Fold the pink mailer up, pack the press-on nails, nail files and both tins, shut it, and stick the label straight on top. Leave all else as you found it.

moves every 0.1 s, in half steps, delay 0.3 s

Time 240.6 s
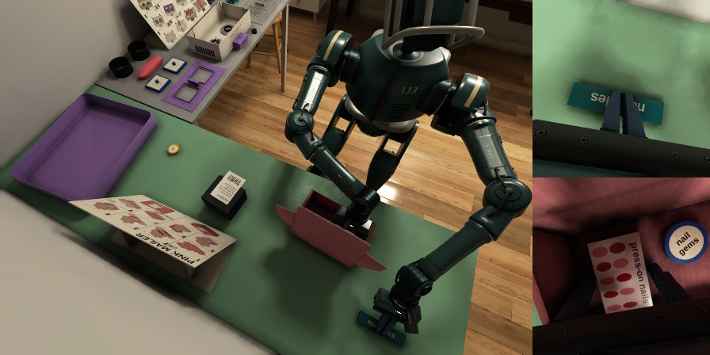C562 R556729313486597478415500553081e518665384 L578728245476581447409500542006e643656318

R486406523 L534508559
R463430536500502500500 L526504545
R431462548500504500500 L514486525503504497500
R406488555500506500500 L506466507503514495540
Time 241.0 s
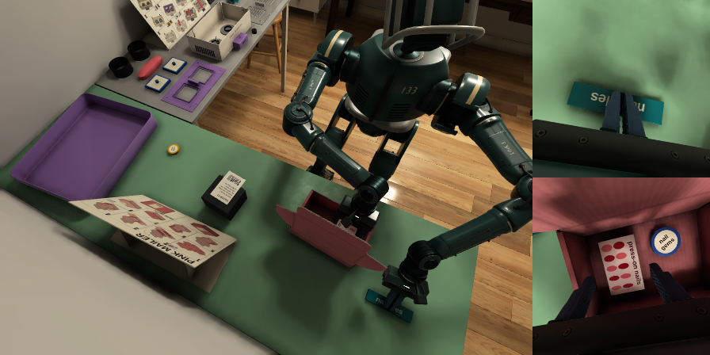C562 R556711315486597478415500553081e516657385 L587728261475581447409500542006e660652319

R394500559500506500500 L499460498504536486540
R391502562500506500500 L500472500508556479540
R393504561501506502500e423498579 L501482502510566476540
R391504562501506502500e430498586 L502484501510572476540
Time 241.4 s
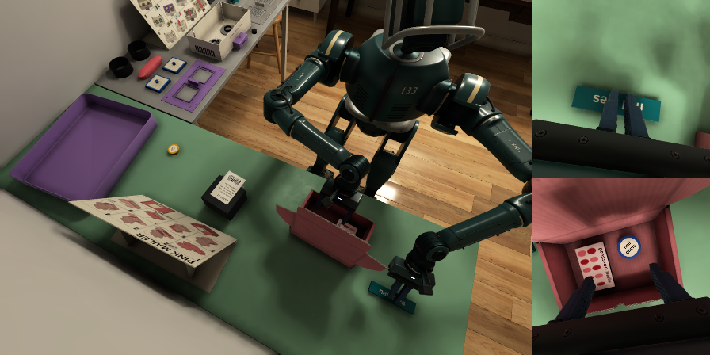C562 R539703326485596478417500556081e502652394 L590723265473583450413502550015e666651321

R393502561500506500500e437502590 L503486503509574474500
R393502561500506500500e446502591 L502486506509574474500
R393502561500506500500 L504486505509574474500
R392502559500506500500 L505484503509572474500
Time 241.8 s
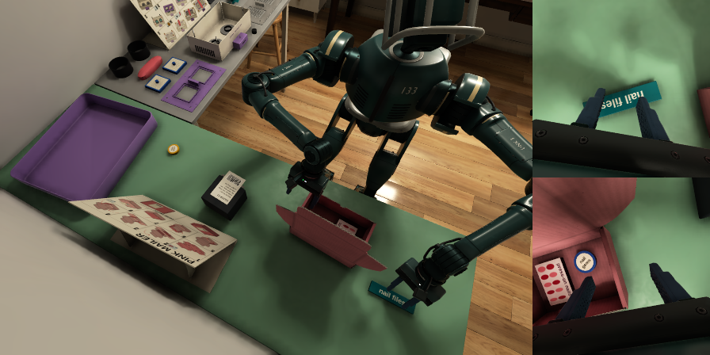C562 R516703340484596477420500559081e484652412 L590718266468590471450509586051e667648321

R392502559501506502500 L507486502509572474500
R392502559501506502500 L507484502508572477500
R395500560500506500500 L507486502507560481500
R393500561500506500500 L506490500506546484500
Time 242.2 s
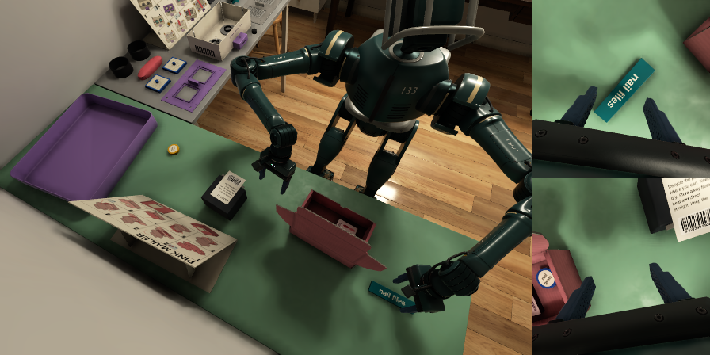C562 R493704354483596478422500563081e474653433 L590715267475597493504508600069e660649320

R394502559500506500500 L504494499503526491500
R392502559499508502500
R395500560499508502500e502502564
R393500561498506501500e504500557
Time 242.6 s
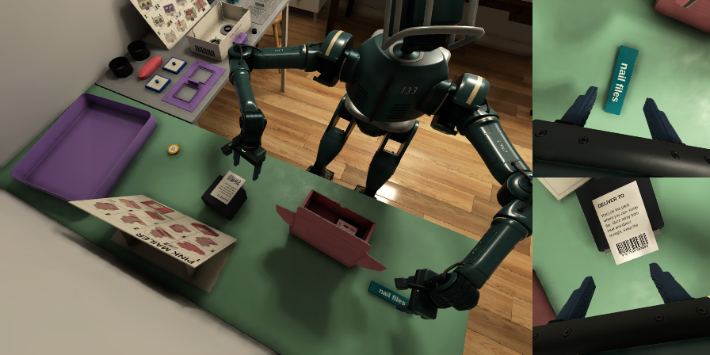C562 R469704368481596479425500566081e470655452 L592713267487599506545501590069e649649318

R392500559498506501500e505502544
R392500559501506502500e506500534 L500502500
R392500559499506502500
R392500559499506502500
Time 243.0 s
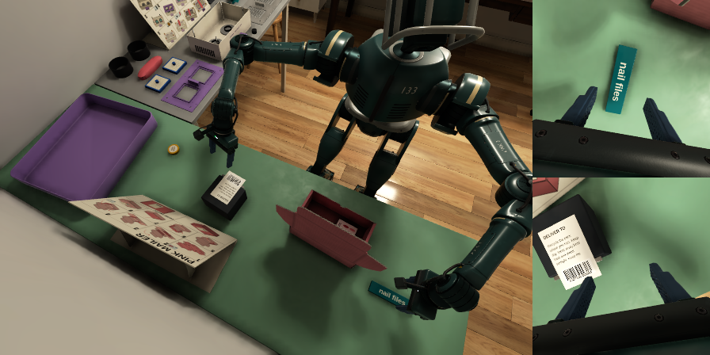C562 R446704382480596479428500570081e471656466 L592712267487599506546500589069e648649318

R392504559499506502500
R394508559498506501500
R400522557
R409534550501502502500
